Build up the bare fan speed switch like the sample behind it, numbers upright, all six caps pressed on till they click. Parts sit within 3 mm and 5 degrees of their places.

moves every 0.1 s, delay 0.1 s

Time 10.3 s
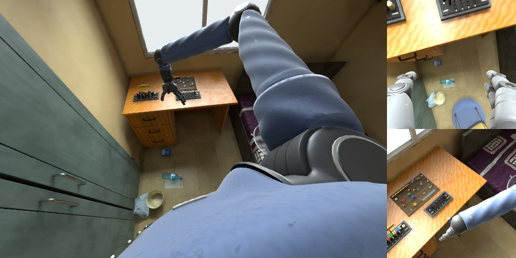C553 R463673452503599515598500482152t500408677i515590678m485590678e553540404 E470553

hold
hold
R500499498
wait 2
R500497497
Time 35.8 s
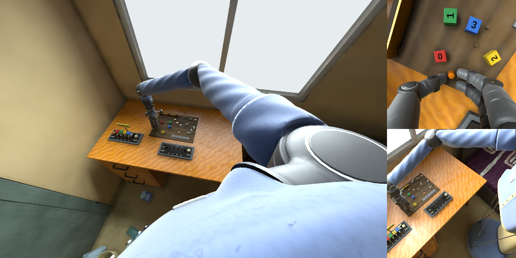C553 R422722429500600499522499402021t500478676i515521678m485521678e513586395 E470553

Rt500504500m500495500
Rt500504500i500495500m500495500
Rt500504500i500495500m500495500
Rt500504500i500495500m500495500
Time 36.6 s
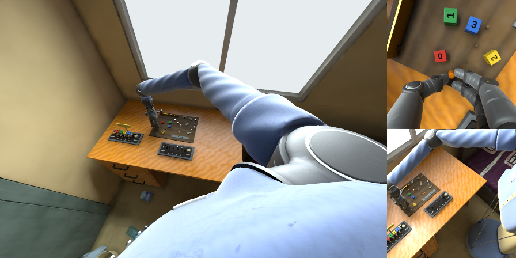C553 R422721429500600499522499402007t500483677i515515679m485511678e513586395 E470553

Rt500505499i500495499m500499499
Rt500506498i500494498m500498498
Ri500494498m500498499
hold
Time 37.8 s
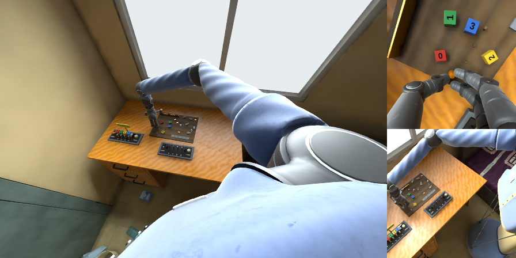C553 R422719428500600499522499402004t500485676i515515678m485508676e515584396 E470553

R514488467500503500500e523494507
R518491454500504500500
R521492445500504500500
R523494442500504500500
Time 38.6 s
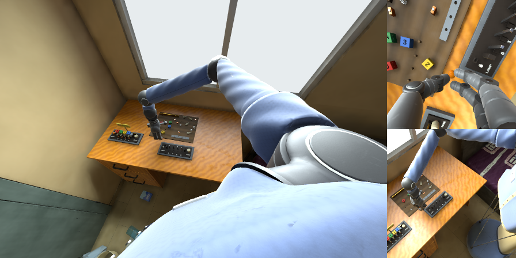C553 R438712390499600501512501401004t500485676i515515678m485508676e537583401 E470553

R513499467
R508499480499501499500
R504499490
R501499495
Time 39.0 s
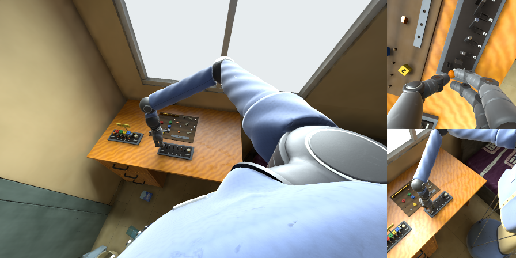C553 R444711376499600501508501400003t500485676i515515678m485508676e541584401 E470553

hold
hold
hold
hold
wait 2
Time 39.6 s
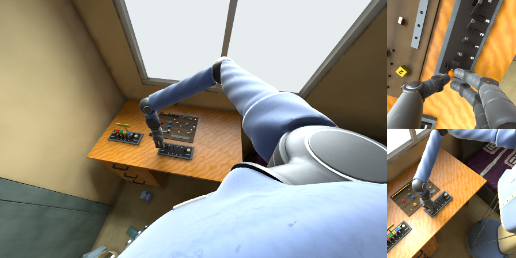C553 R444711375499600500508500400003t500485676i515515678m485508676e541584401 E470553

R499501498
R499504498
R499505498500501500500
R500504498
R500503498
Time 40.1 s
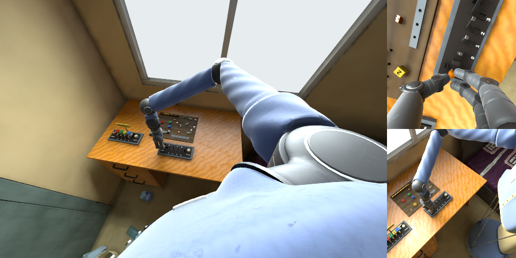C553 R444713375499600500508500400003t500485676i515515678m485508676e540586401 E470553

R500504498
R500504499
R500504499
R499504499
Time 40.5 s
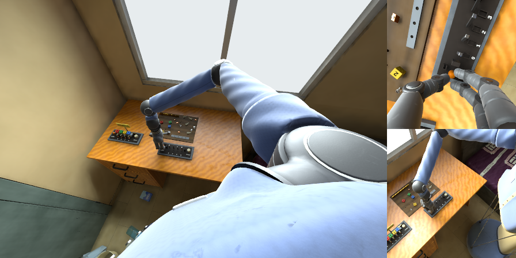C553 R444715375499600500507500400003t500485676i515515678m485508676e540587400 E470553

R499503498
R500501498
hold
hold
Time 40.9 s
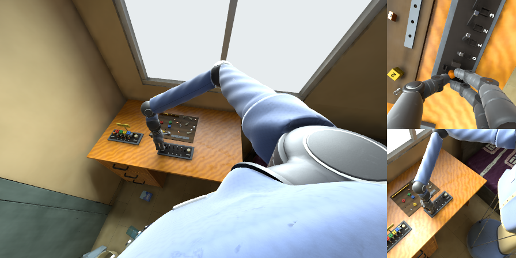C553 R444717375500600500507500400003t500485676i515515678m485508676e540588400 E470553

hold
R499499499t500509496i500489496m500495498
R499500499t500510496m500494498
Rt500503499i500496499m500499500
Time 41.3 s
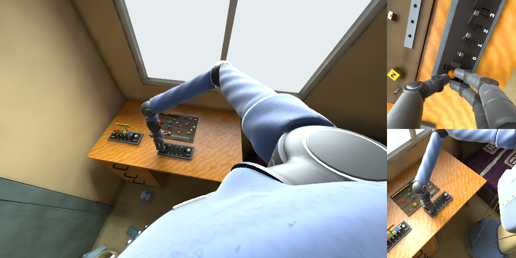C553 R444717375499600500507500400001t500486676i515514678m485506676e540588400 E470553

Rt500498500i500501500m500504501
Rt500496501i500502500m500507502
Rt500496500i500503499m500506501
hold
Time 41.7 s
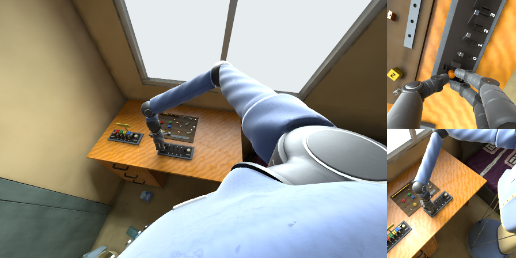C553 R444717375499600500507500400006t500483676i515516679m485509676e540588400 E470553

Rt500499500i500501500m500505500
Rm500505501
R500498499m500505501
R500495499i500499500
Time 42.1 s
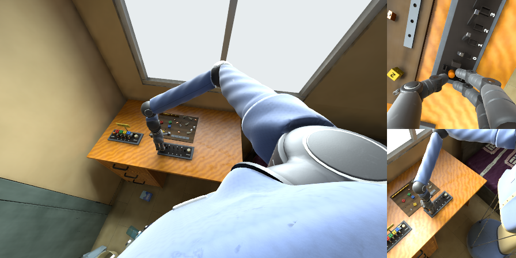C553 R444717375499600500507500400012t500482676i515518678m485514677e540588400 E470553

R500492499t500503500i500495500m500497501
R500491499t500504501i500495500
R500492499t500504500i500494500m500496500
R500495499t500505500i500494500m500495500
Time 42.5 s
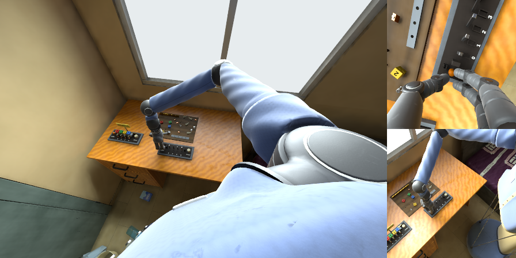C553 R444714375499600500507500400006t500485677i515514678m485513678e540587400 E470553

Rt500506500i500494500m500495500
Rm500495500
R500501499t500503499i500496499m500497499
R500504498t500511495i500490496m500491496
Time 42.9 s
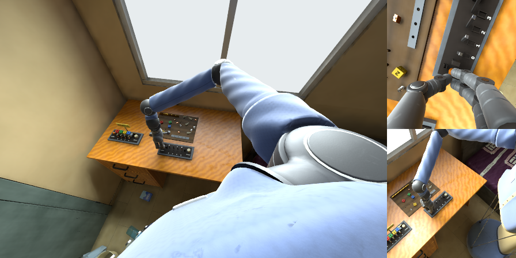C553 R444714375499600500507500400000t500491677i515508678m485508678e540587401 E470553

R500506498t500518490i500485493m500486493
R500510500t500521488i500482492m500483492
R500513500i500483492
R500515500t500523487i500480491m500483491
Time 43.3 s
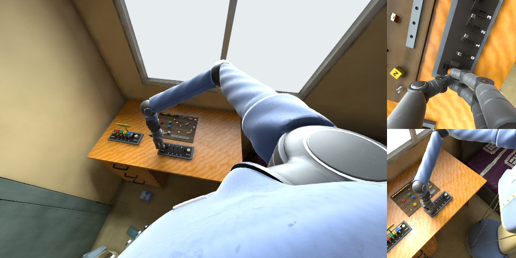C553 R444715375500600500507500400000t500495674i515505677m485503676e540588401 E470553

R500517501e498507498
hold
hold
R500512500
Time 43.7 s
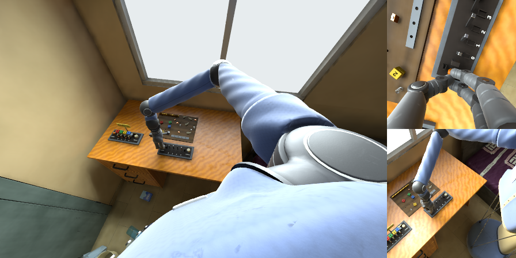C553 R443715376500600500507500400000t500495674i515506676m485503676e538587402 E470553

R500507500
R500502500
R500497500
R500492500
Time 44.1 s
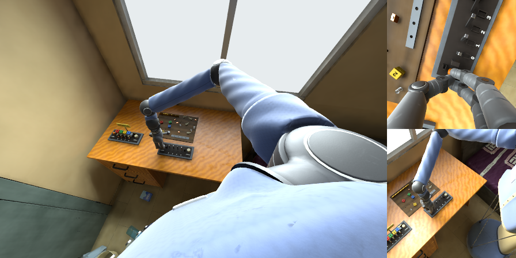C553 R444715375500600499507499400000t500496674i515506677m485504676e539587401 E470553

R500489500
R499490500t500519490i500484492m500485493
R497492505501502500500t500518490i500485492m500486493
R492495515500506500500t500510494i500492495m500492496
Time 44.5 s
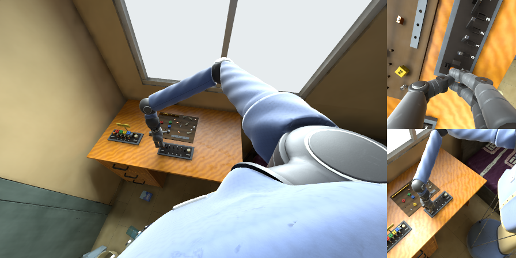C553 R444712376500600500507500400000t500496675i515504677m485504676e540585401 E470553

R486497527500509500500t500496499i500505499m500505499
R482500537500511500500t500486501i500514501m500514501
R479501543500513500500t500486503i500514502m500514502e485500498
R479502545500514500500i500510502e481502497
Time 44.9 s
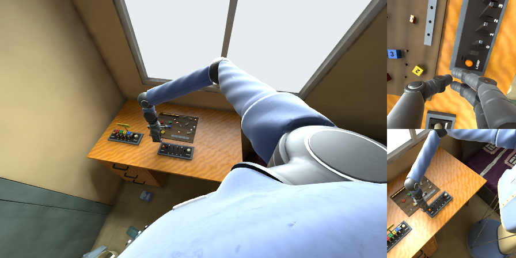C553 R437711389500600499492499400002t500487675i515512677m485512676e538585401 E470553

R480502543501514500500e481502497
R484503533501512500500t500498500
R487502525501508501500
R492501514501505501500
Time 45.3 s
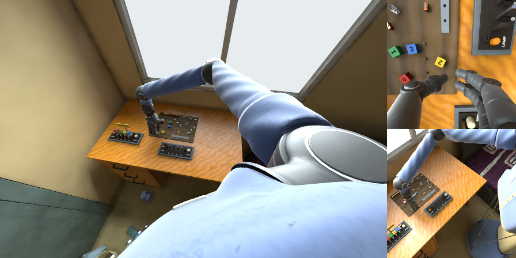C553 R430713406500600498473499404015t500480677i515518678m485518678e530585399 E470553

R497500506
R499499501501501500500
R500499499
hold
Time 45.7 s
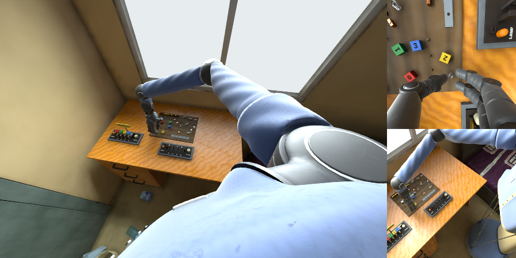C553 R428713410500600499470499405016t500480677i515518678m485518678e528586399 E470553

R500499499
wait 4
R499502499
R499507500
R499511500
R499512500501500500500
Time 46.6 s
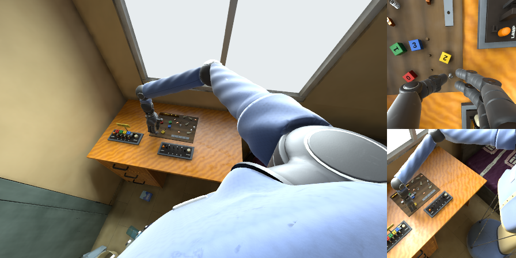C553 R428715410500600499470499405016t500480677i515518678m485518678e527587398 E470553

R500511499
R500509498
R499506498
R499503499
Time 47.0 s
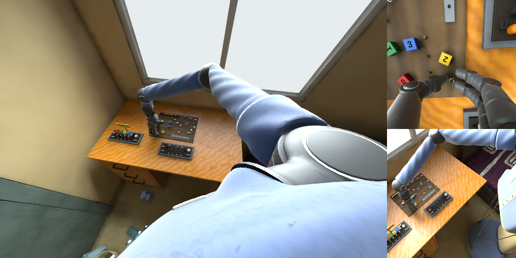C553 R428721410500600500470500405016t500480677i515518678m485518678e526590397 E470553

hold
hold
Rt500504500i500496500m500496500
Rt500505500i500495500m500495500
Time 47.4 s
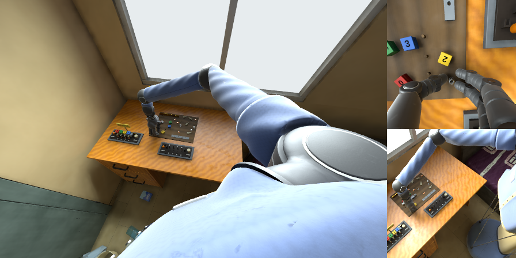C553 R428722410500600500470500405016t500480677i515518678m485518678e526590397 E470553

Rt500505500i500495500m500495500
Rt500505500i500495500m500495500
Rt500502500i500495500m500498500
Rt500499500i500495500m500500499
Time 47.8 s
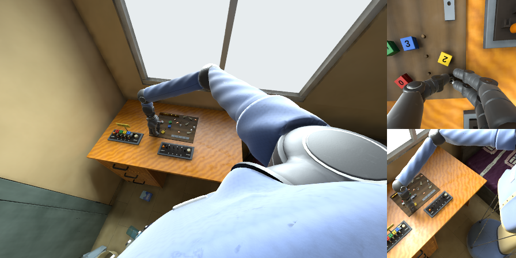C553 R428722410500600500470500405005t500485677i515512678m485514679e526590397 E470553

Rt500502499i500499500m500498499
Rt500505498i500499499m500496499
hold
hold
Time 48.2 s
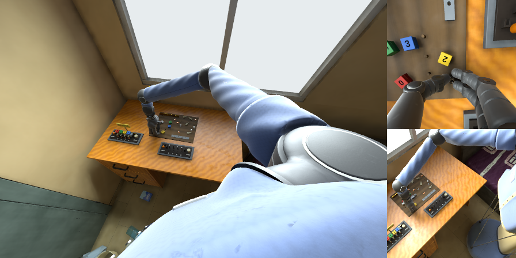C553 R428722410500600500470500405003t500486676i515509678m485514678e526590397 E470553

R500495498
R500491498t500502499
R502485497m500495498
R505482493
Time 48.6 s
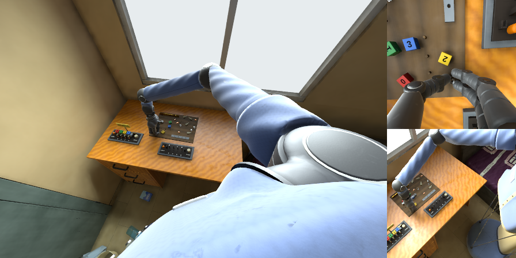C553 R428719410499600500470500405002t500487676i515509677m485514679e526590397 E470553

R512481484
R520481475
R527481467e527490506
R531482462
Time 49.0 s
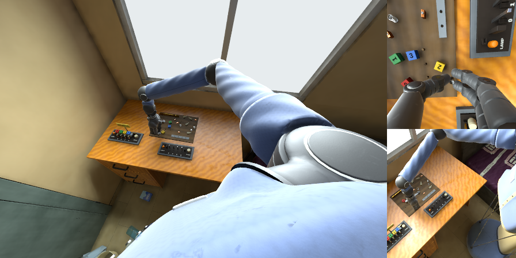C553 R435711402499600501470500405002t500486676i515509677m485514678e534586400 E470553

R534484459
R534486458e530494503
R533489460e521483504
R530492462e516485503
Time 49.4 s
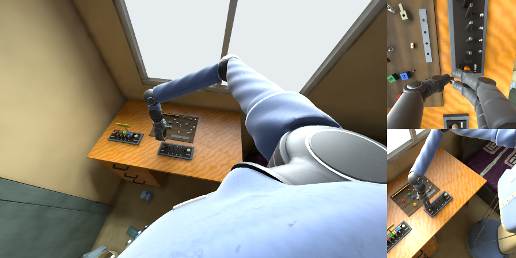C553 R449705385499600501470501405002t500486676i515509677m485514678e548582402 E470553

R525496469e516495501
R519500476
R511501485
R505502492
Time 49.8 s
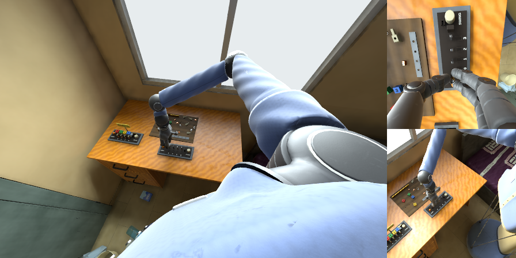C553 R459704373499600501470500405002t500486676i515509677m485514678e555578403 E470553

hold
hold
hold
hold
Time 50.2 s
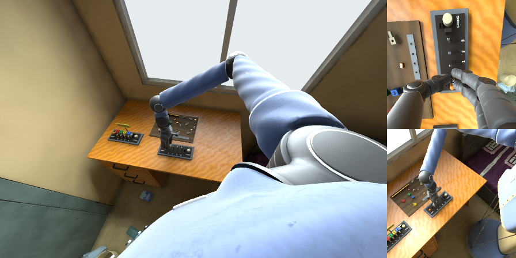C553 R460705372500600500470500405002t500486676i515509677m485514678e555579403 E470553

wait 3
R500501499
R500503499
R500504499
R499504499
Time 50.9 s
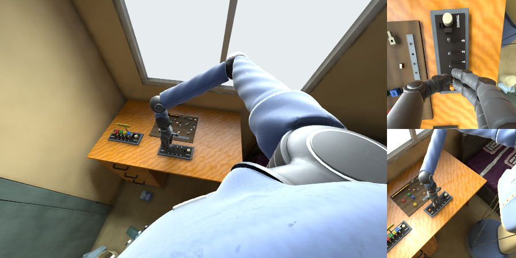C553 R460706372500600500470500405002t500486676i515509677m485514678e555580403 E470553

R499504498
R500505498
R500509498
R500513498
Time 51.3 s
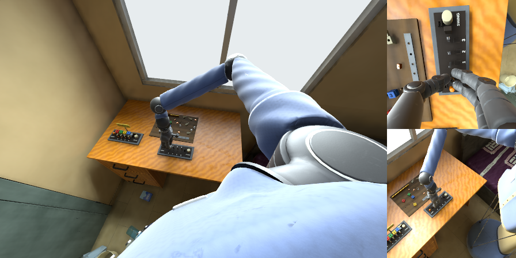C553 R460708372500600500470500405002t500486676i515509677m485514678e555581402 E470553

R500514498
R500514498
R500512498
R500510498
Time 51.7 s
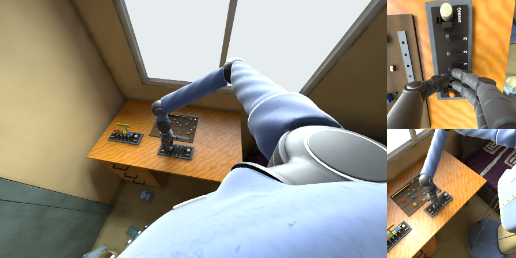C553 R460714372500600500470500405003t500485676i515509677m485513678e554585401 E470553

R500506498
R500503498
hold
hold
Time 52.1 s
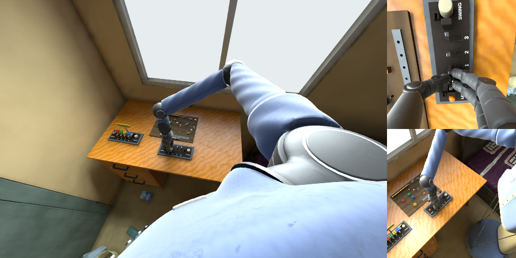C553 R460718372500600500470500405003t500485677i515509677m485512678e554587401 E470553

hold
Rt500502500m500499500
Rt500501500m500499500
R499495499t500499500i500502500m500502500
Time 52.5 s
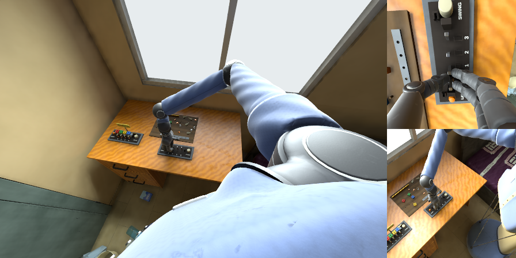C553 R460718372500600500470500405004t500485677i515509677m485513678e554588401 E470553

R499488499e500491502
R500479499t500499499
R500472499
R500473501500499500500m500499500
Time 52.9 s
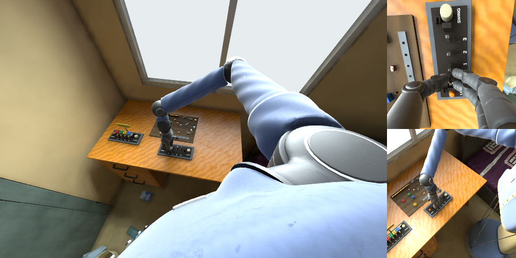C553 R460712372499600500470500405007t500483677i515510677m485514678e554584402 E470553

R501478504500497499500t500501500i500503500
R503486513500491499500t500497500i500507500m500504500
R505493526500483500500i500507501
R509500538499475500500
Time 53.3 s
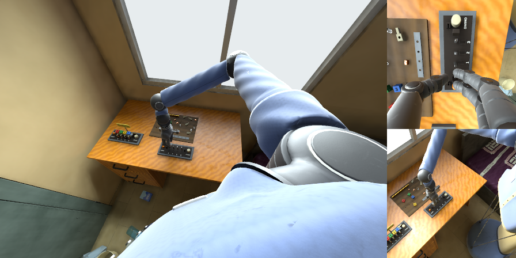C553 R461704377500600500480500402011t500482676i515515677m485516678e557578403 E470553

R512504546500470500500e513488501
R513506550500468500500e509483502
R513508552500466500500i500501500e506482502
R513509553501465500500e502485502
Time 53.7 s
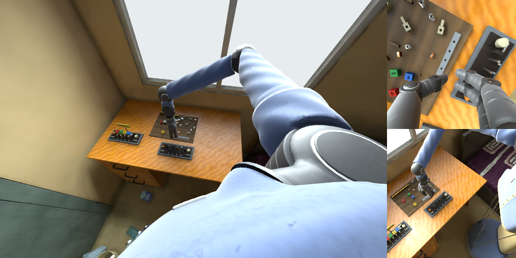C553 R466707398500600499526499403015t500480676i515518678m485518678e562572403 E470553

R513510553501465501500
R513510552501466501500
R511509543501472500500
R508508532501479500500
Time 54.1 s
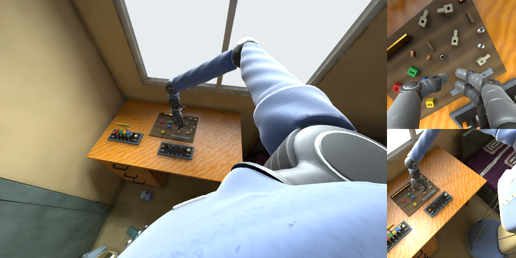C553 R472711421500600499570499429016t500480676i515518678m485518678e563566404 E470553

R504505519501487500500
R502502507501494500500
R500499501
hold
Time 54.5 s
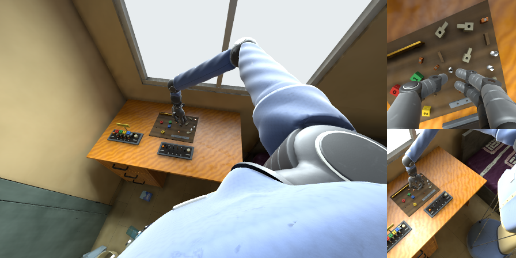C553 R474713429500600499581500442016t500480676i515518678m485518678e561566404 E470553

hold
hold
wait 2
R499498498
hold
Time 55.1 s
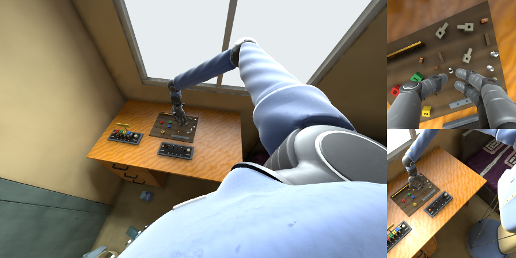C553 R474713429500600500581500442016t500480676i515518678m485518678e561566404 E470553

hold
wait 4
R499502499500499500500
R499506500
R499509500
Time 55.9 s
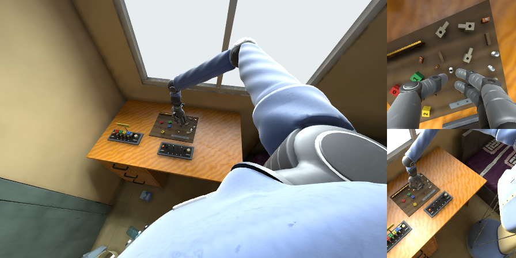C553 R474714429500600499582500442016t500480676i515518678m485518678e560566404 E470553

R499511500
R499510499e493507499
R500508499
R500505499
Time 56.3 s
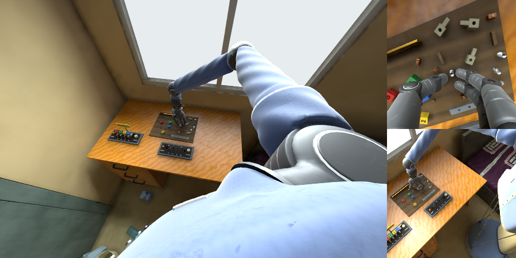C553 R473720429500600499582500442016t500480676i515518678m485518678e558570404 E470553

R500503498
hold
hold
Rt500504500i500495500m500495500
hold
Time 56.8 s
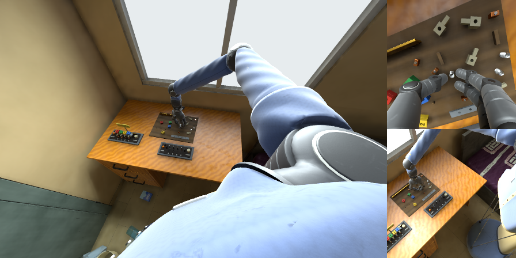C553 R473722429500600499582500442015t500480676i515518678m485518678e558571404 E470553

Rt500504500i500495500m500495500
Rt500504500i500495500m500495500
Rt500499500i500498500m500495500
Rt500499500i500500499m500495500
